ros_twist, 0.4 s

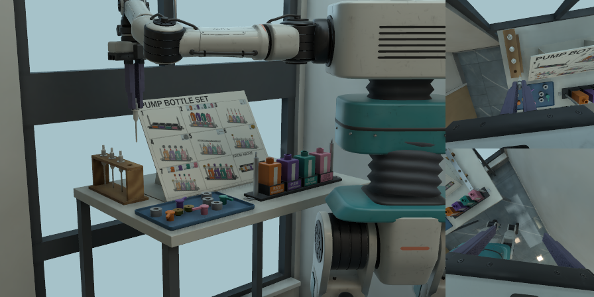R 315 -199 421, 0 0 -100, 0 -100 0, 128. L 231 646 267, 0 0 -100, 63 -78 0, 12. Base. Camera -1287 417 465, 98 0 -21, 0 -100 0

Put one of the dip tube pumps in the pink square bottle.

right_twist: {linear: {x: 0.000, y: 0.000, z: 0.000}, angular: {x: 0.00, y: 0.00, z: 0.00}}
right_gripper: {position: 0.128}
left_twist: {linear: {x: 0.079, y: -0.235, z: 0.042}, angular: {x: 0.00, y: 0.00, z: 0.00}}
left_gripper: {position: 0.000}
cmd_vel: {linear: {x: 0.000, y: 0.000}, angular: {z: 0.000}}
